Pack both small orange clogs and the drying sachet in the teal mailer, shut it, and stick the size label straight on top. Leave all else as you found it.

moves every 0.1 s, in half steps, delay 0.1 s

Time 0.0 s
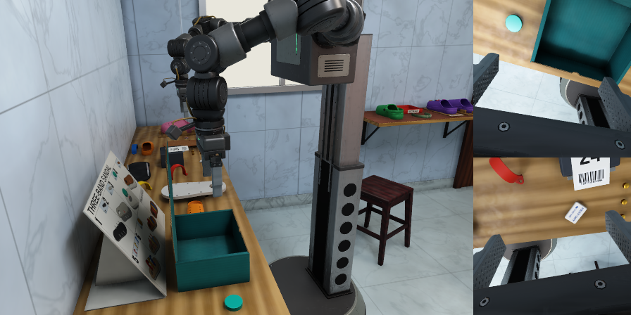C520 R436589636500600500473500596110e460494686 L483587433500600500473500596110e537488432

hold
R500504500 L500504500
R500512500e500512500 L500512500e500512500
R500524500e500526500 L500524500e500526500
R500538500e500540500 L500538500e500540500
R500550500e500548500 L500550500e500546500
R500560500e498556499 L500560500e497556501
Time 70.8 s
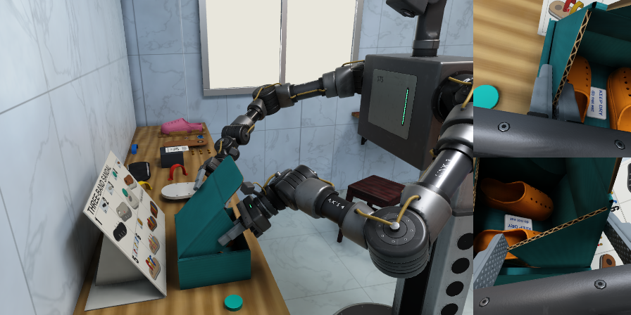C520 R477619479478541412429431486088e528564586 L486625431421559483478499598003e569591378

R500500500
hold
hold
R502504501502500501494
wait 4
L500498500500500500523
hold
hold
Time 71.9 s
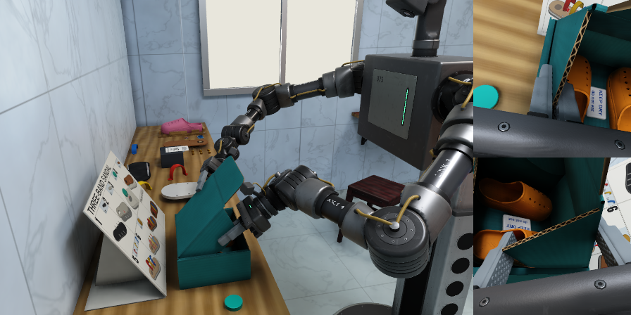C520 R476619478478541412429431486080e528564586 L486625431421559484479499598003e569591378

L500500500
R502502501
hold
L508494502504502500500
L520482505511510501500e520504481
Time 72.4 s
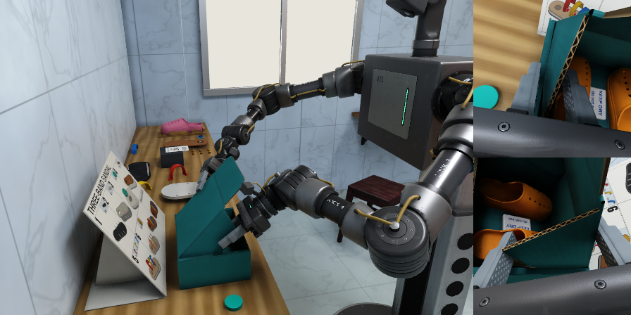C520 R477619478477541412429431486080e528564586 L486625431421559484479499598026e569591378

L536468508519518502500e534504465
L549456509525524503500e542498451
L550452506521528503524
L544452500509530504500
L532456493496530505500
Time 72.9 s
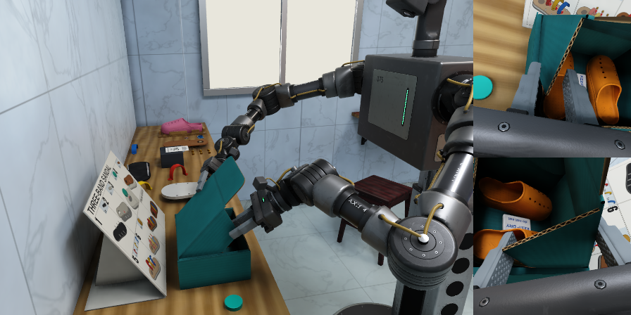C520 R477619478477541412429431486080e528564586 L495616433419558506496484599036e578590367

L520464485482528505500
L511470481472528507500
L509474480468526507500
L509472480468526507500
L509470480468526507500
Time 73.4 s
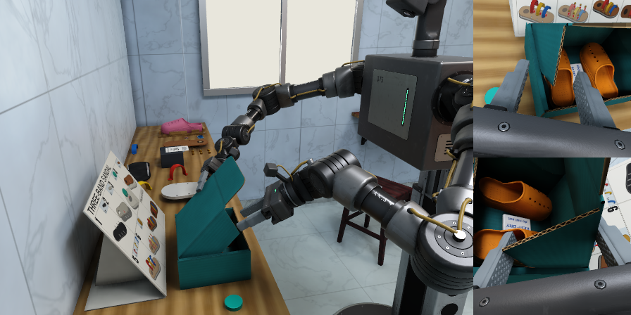C520 R477619478477541412429431486080e528564586 L500608429418556515520502598050e581582359

L508472477468526507500
L508472477468526507500
L506472478468526507500
L502470486470526508500
L494470493468526507500
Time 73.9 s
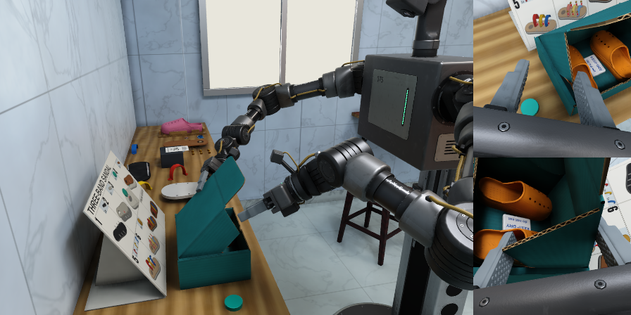C520 R477619478477541412429431486080e528564586 L502601424419555518539529587050e584575354

L487468500468526507500
L480464504468526507500
L480464506471526506500
L480464506468526507500
L480464506468526507500
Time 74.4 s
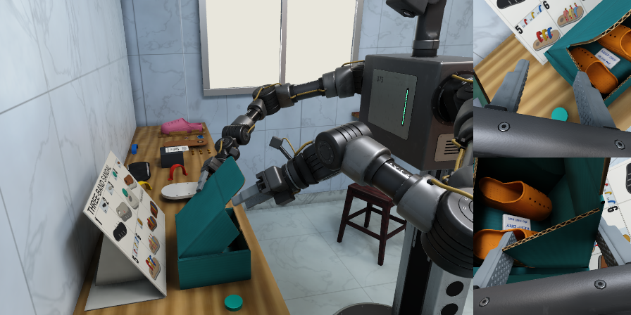C520 R477619478477541412429431486080e528564586 L498593424420556521554553566050e579568354

L480466506468526507500
L478466505470526508500
L478464505470526508500
L480464506468526507500
L481466513468524507500
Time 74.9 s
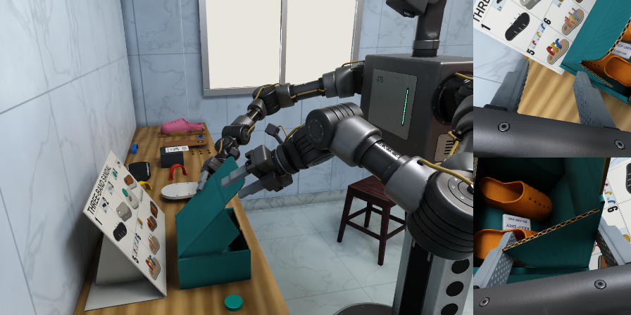C520 R477619478477541412429431486080e528564586 L493584426421556524561570537050e574562356

L479470528471524506500
L479482554478520505500
L480498587e435482560
L485512610496504500500e427474572
L486516617e427474583
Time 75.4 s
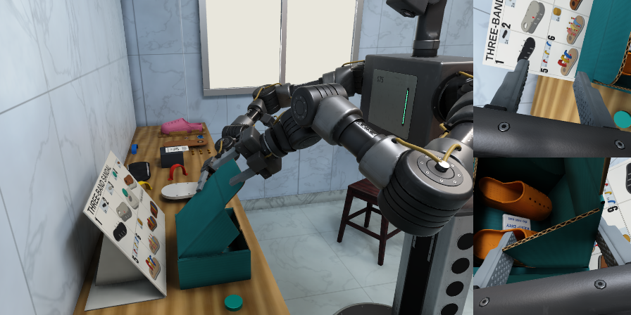C520 R477619478477541412429431486080e528564586 L489580438422558526562577513050e561556367

L500526597499498497506e441478576
L522546563498496495500e461476550
L531564528496494489509e479472532
L524578509496492485500e484480521
R499498497500500496500 L504586500497492483505e491502520
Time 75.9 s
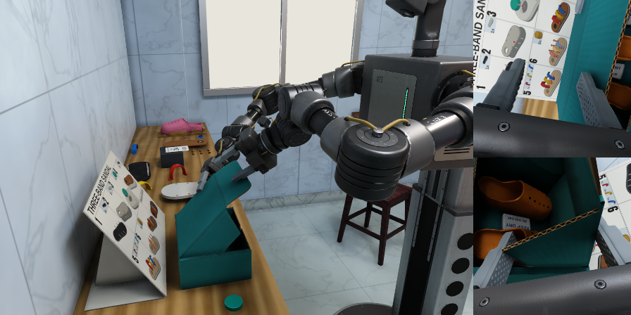C520 R477619479477541412430430486080e528564586 L491589455424562522565575513058e551550379

L480586495497492483500e494528517
L462578491498494486500e500540515
L455570488
L451560486498498495460
L454550485498500499460
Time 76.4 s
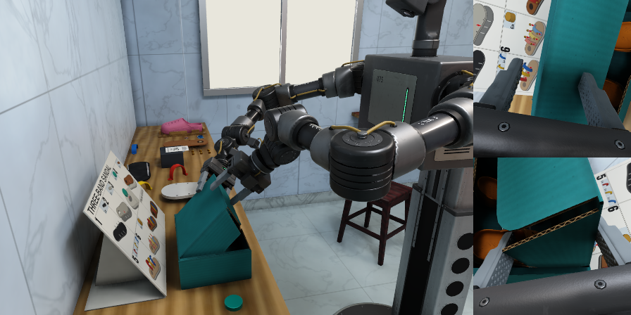C520 R476619479477541412429431486080e528564586 L485607454430570517572568515063e551558382

L460530491500500500460
L472510494501500503469
L482496496
L493498497500500500500
hold
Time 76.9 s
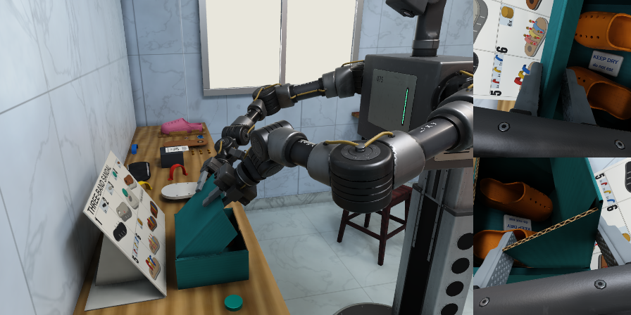C520 R476619478477541412429431487080e528564586 L478612452430570517572568515022e551560382

L498498499
hold
hold
hold
hold
R502500501502498501524 L506504501500500500530
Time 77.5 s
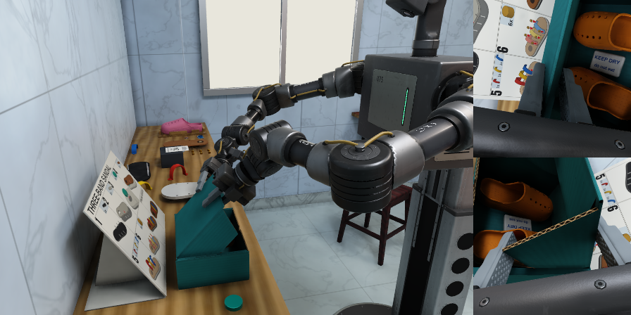C520 R476619478477541412428431487080e528564586 L477612452431570517572568515017e551560382

L511508501499502502500
R502500501 L518508504
R501498503 L521502503500502500500
R505490522 L522492506
R511476549 L522484506501500498500
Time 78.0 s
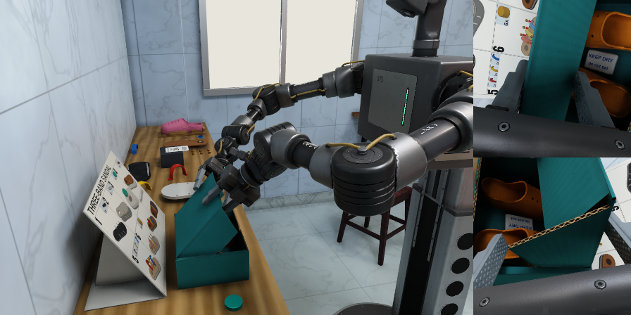C520 R477619480478542412429431485104e528564587 L481612452431570518572568514048e552561381

R517462578503498499500 L521478507501500498500
R519454592507494499500 L522478506
R507456585515486496500
R498464567525480494500e495418515 L506496501
R500472548531476495500 L504514500501500498500
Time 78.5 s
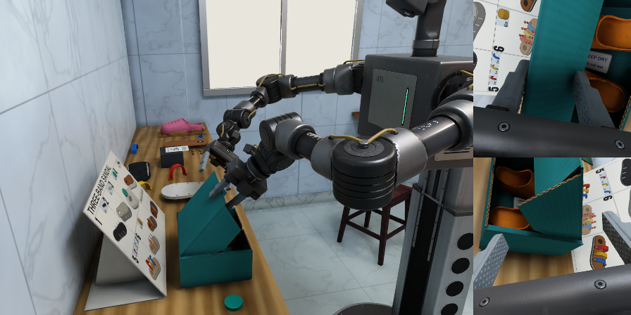C520 R479609499485550414429434474104e532551601 L485608454431570518573567514048e551558381

R514478537535476496500 L511528501501500494505
R540486527534476498500 L514536502501500494500
R559490520535476501500 L514536504501500494500
R570496515534476502500 L512540503502500492500
R573498509535476505500 L511542501503500488500e502512501
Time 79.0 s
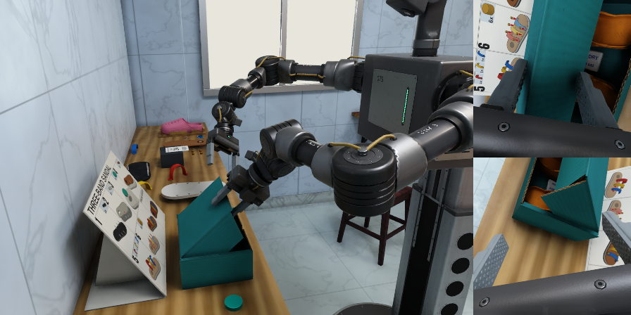C520 R489606506500572430437446444104e530534598 L488616454435573519576563515054e552562381

R574498507533476504500e497436477 L507540499503500488497
R575498510533476504500 L507536499502500486500
R574494512533478504500 L506528501502500486500
R574496512535478505500 L506520501502500486510
R572496511535476505500 L506516501502500486500
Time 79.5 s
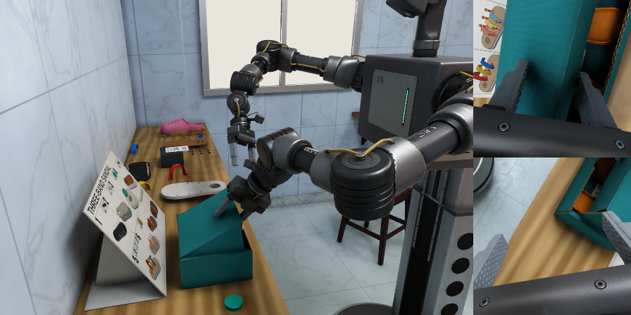C520 R507605508508588454452463421104e530519592 L490623455443579520582555516056e552564382

R572496511534476502500 L506512501502500486500
R574494512534476502500e496444441 L510508502503500484500
R573494514533478504500e499444436 L514506502504500482517
R571492513533476504500 L520504505505500480500
R569492512533478504500 L522504504503500479521
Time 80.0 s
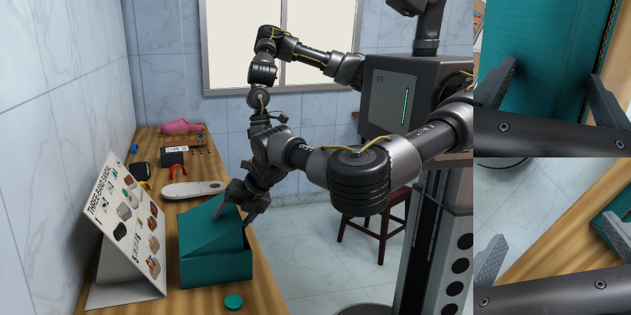C520 R525604511510598482470486406104e529507578 L493625455454586523588543517080e551562384

R557494511527482504500 L528508506503500484500
R542496508521486503500 L526514505501500487500
R522498506511492501500 L524530505501500494500
R510498502 L516538503
L508542502499500502500
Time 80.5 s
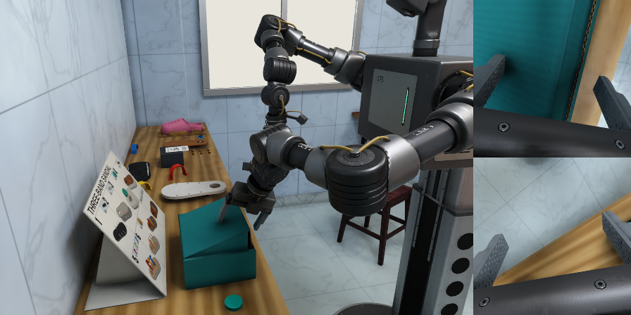C520 R534603513509600498480500402104e530501568 L498629456461589524592535518098e551564385

L503540499498500504500
L500534500
L501528498
L500522500
L501520498500500500500
